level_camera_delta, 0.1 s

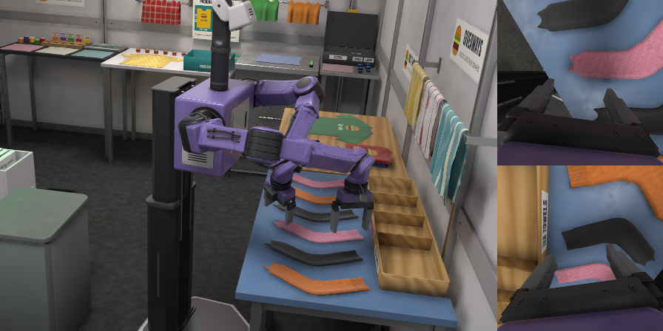R 359 797 1536, 0 100 0, -97 0 -25, 94. L 152 830 1683, 4 94 35, 64 25 -73, 94. Base. Camera 1709, 2 37 93, 100 -6 0

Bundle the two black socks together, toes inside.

R500500500 L498480428472484499500 B500500500
